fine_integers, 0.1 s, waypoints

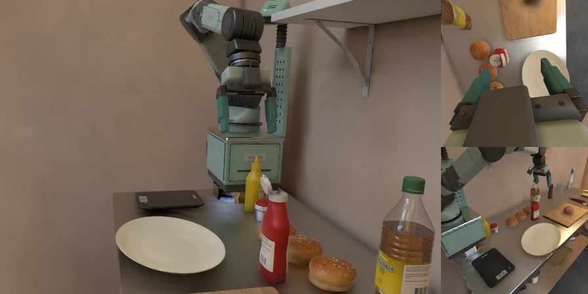R 192 586 338, 0 34 -94, 100 0 0, 94. Camera 487 1390 450, -28 -94 -18, -96 27 4
19215,58585,33819,-20315,-20402,-3546,9400

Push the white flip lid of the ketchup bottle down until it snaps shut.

19228,58586,31819,-20322,-20399,-3547,5400
